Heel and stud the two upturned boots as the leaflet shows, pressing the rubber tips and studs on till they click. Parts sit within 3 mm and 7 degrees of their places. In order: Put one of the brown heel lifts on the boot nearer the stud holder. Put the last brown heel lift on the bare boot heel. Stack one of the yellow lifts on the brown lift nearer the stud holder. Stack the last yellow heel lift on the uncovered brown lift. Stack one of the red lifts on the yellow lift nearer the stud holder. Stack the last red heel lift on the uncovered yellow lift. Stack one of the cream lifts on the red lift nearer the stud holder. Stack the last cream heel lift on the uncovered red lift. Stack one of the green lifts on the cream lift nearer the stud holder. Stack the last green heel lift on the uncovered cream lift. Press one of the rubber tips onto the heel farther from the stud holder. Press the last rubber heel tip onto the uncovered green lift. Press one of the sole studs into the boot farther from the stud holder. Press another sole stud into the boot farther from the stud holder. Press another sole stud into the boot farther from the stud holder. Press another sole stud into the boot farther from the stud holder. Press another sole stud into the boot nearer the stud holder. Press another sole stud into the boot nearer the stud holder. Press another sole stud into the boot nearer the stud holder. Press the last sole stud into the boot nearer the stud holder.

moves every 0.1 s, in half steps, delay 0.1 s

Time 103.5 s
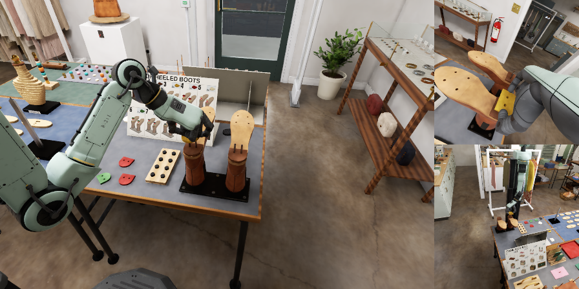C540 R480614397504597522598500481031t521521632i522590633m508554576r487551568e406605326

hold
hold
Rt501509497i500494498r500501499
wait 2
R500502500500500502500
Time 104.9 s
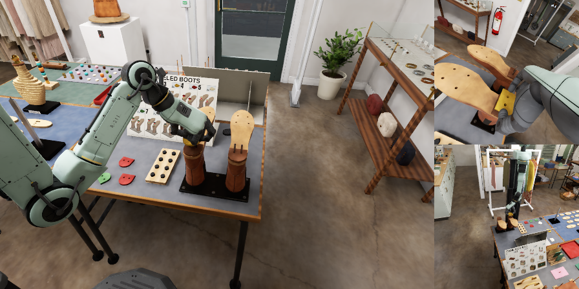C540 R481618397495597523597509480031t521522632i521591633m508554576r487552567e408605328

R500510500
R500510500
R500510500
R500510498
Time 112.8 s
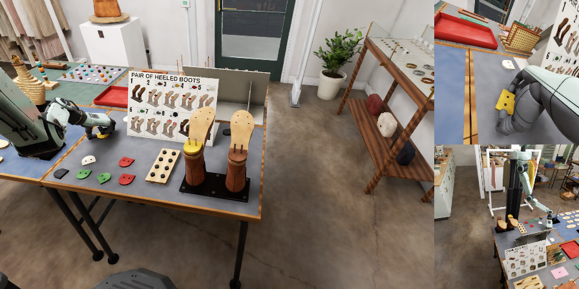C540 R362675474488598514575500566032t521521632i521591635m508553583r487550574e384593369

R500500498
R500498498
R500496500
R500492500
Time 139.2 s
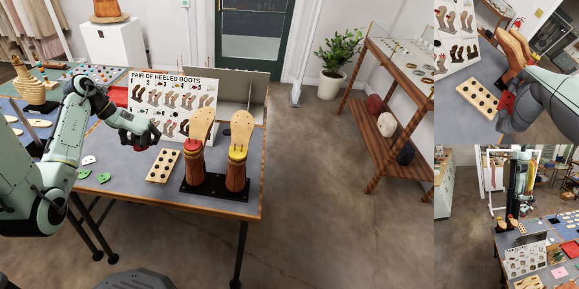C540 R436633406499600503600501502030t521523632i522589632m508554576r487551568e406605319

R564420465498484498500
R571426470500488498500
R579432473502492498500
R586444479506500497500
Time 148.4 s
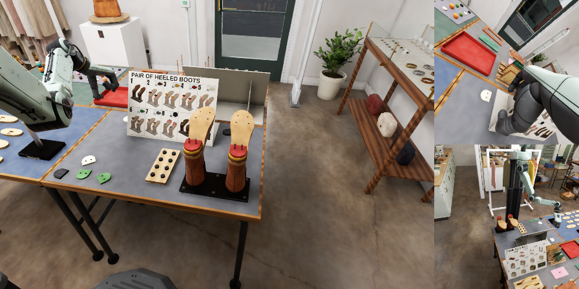C540 R376631492515599492540501592033t521520633i521592634m508552590r487548580e386583385

R537540566502474500500
R536532546504484501500
R525520525504492501500
hold
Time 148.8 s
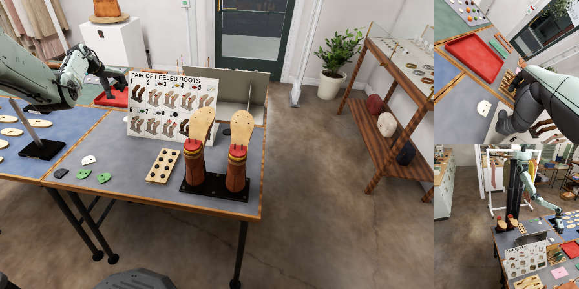C540 R381640506518598495523501597033t521520633i521592634m508552590r487548580e389575395

R506502501
R504502499
hold
hold
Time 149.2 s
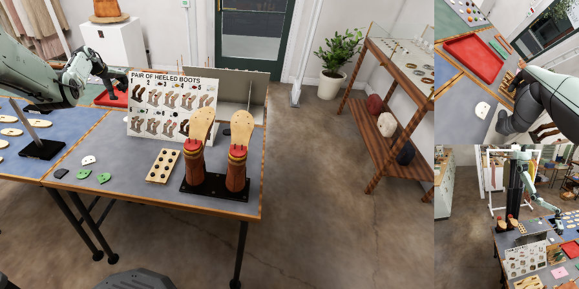C540 R382641507518598496521500598033t521520633i521592634m508552590r487548580e390575395

hold
R502500502
hold
hold
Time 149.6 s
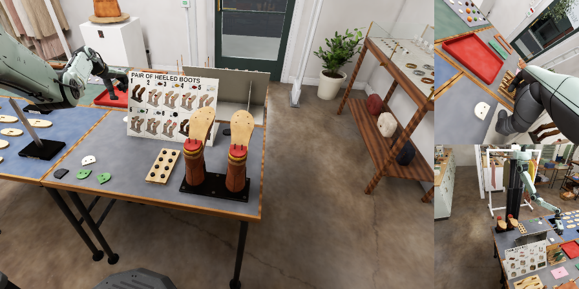C540 R383641507518598496521500598033t521520633i521592634m508552590r487548580e390575395

hold
hold
R500510500e500512498
R500526500e500528498
R500540500e500540498
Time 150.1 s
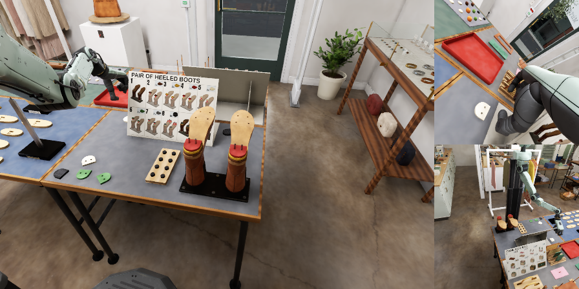C540 R383643507518598496521500598033t521520633i521592634m508552590r487548580e390576396

R500550500e500542500
R500552500e500542500
R500546500e500542500
R500542500e500542500
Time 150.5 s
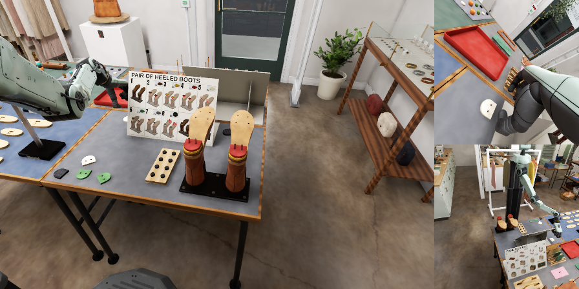C540 R383654507518598496522500598033t521520633i521592634m508552590r487548580e390585396

R500542500e500542500
R500540500e502544498
R500538500e502544498
R500530500e502544498
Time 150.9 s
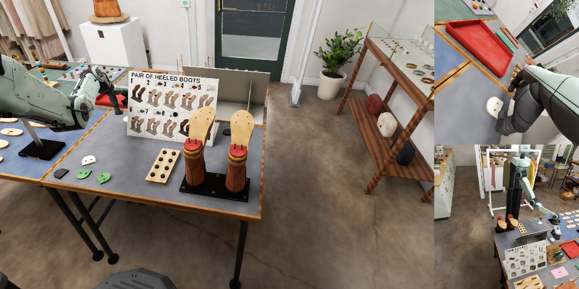C540 R383663507518598496521500598033t521520633i521592634m508552590r487548580e390594396

R500514500e502528498
hold
R500500500
hold
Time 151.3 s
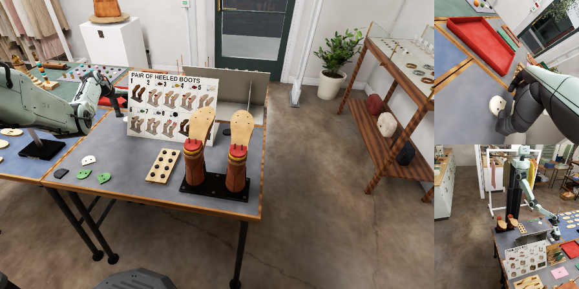C540 R383665507518598496521500598033t521520633i521592634m508552590r487548580e390601395

hold
R500520498
R498540498
R498542498
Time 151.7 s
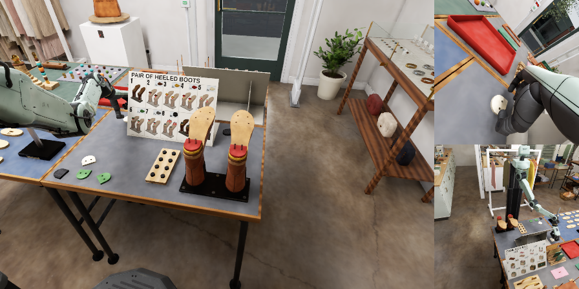C540 R383669507518598496522500598033t521520633i521592634m508552590r487548580e390600396

R500532500
R500524500
R500516500
R500508500
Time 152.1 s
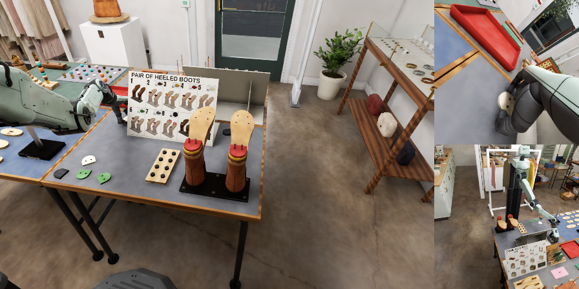C540 R383675507518598496522500598033t521520633i521592634m508552590r487548580e389599397

hold
hold
Rt500501497i500499497
Rt501505495i501495496
hold
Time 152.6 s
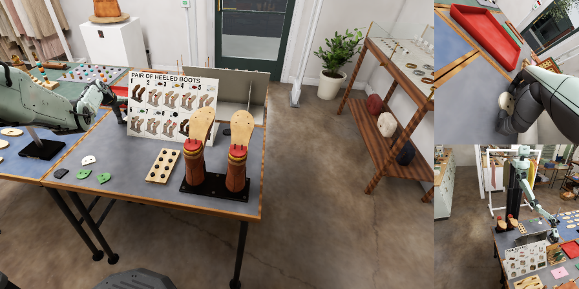C540 R383676507518598496522500598032t521521633i521592633m508552590r487548580e389599397

Ri501496499
Rt499499502i500499500
Rt499501502i500497499m500500497r500500497
Rm500499496r500500496
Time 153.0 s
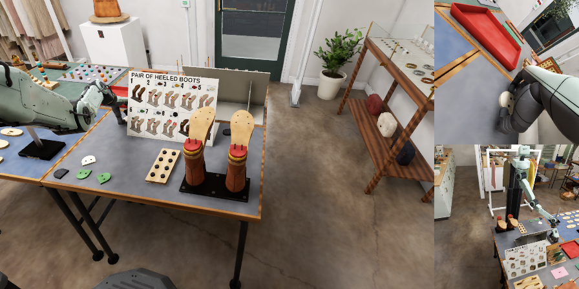C540 R383676507518598496521500598028t522524629i522589631m508552590r487548580e389598397

Rt501503498i501497499
Rm500500497r500501497
Rm500501497
Rt500505498i500494499r500501497
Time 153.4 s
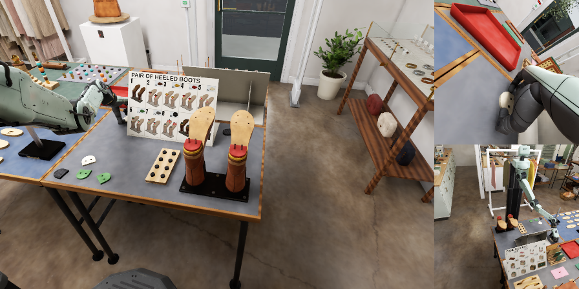C540 R383676507518598496521500598027t522524630i522588630m508551585r487549576e389598397

Rt500506498m500501497r500501497
Ri501493498m500500497r500501497
hold
R498500500t500507498i501491497m500500497r500501498
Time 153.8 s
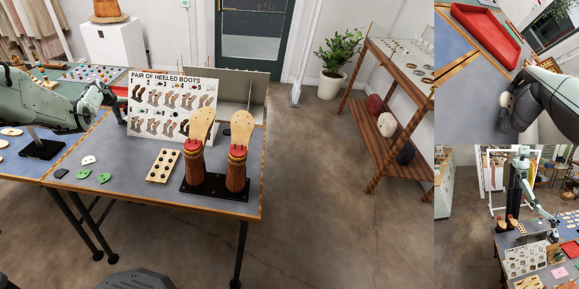C540 R383676507518598496521500598028t522524629i522589631m508553581r487550572e389598397

hold
Rt500508498m500501497r500501497
hold
hold
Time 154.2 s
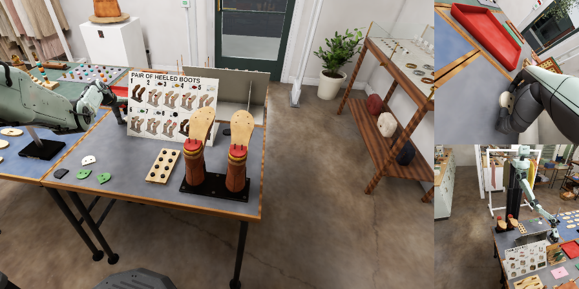C540 R382676507518598496521500598028t522524629i522589631m508553578r487551569e389598397

R500498500t501508498m500501498
R500496498
R500492498
R502490500
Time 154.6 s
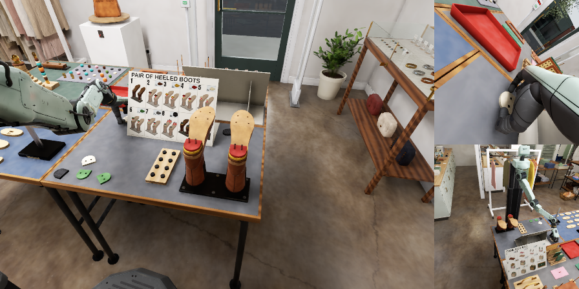C540 R382676507518598496521500598028t522524629i522588631m508554576r487552568e389599397

R500484502
R498478500500498502500
R486466498500494500500
R473458497500490500500
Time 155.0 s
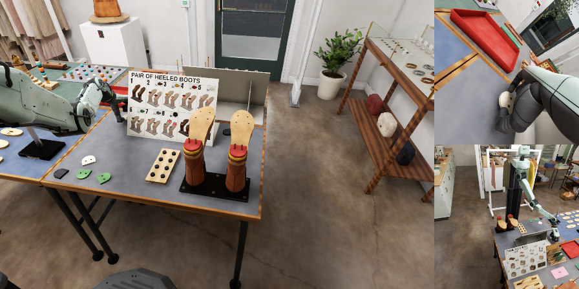C540 R382672507517598497521500598028t522524629i522588631m508554575r487552568e390600396

R457470496501482506500
R451486492500474514500
R466490490501472520500
R489484489501472522500
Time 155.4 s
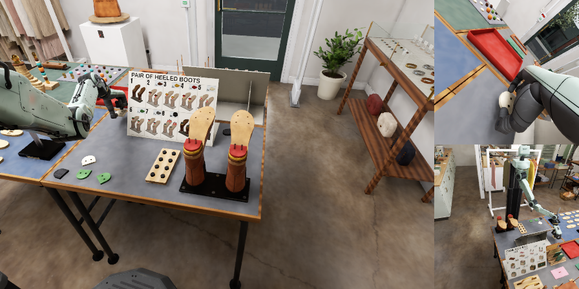C540 R373666506513599499508500600028t522524629i522588631m508554575r487552568e389603393

R498484486498470518500
R496490486500468512500
R492500489500466502500
R490510489501466494500
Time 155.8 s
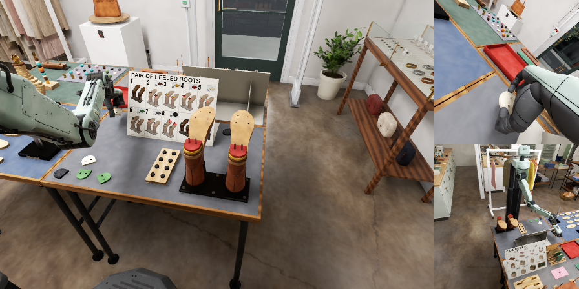C540 R371663503501600501485500599028t522524629i522588631m508554575r487552568e395607389

R493514491504470487500
R496518488506472483500
R496518488506472483500
R497518490506472487500
